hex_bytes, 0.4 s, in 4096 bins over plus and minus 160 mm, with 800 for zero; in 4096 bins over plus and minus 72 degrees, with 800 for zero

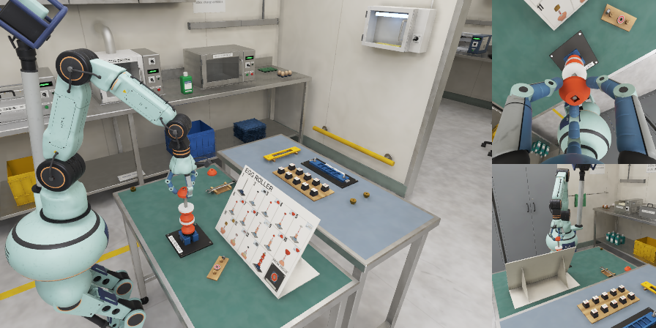R -215 664 1001, 1 100 0, -52 1 -86, 46, tips 0 -28 146, 26 15 146, -30 18 146. Base. Camera 902, 1 48 88, 100 -1 0

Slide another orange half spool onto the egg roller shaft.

7FE7FD824800800800C7A8008008007FC81B806800800800800800800
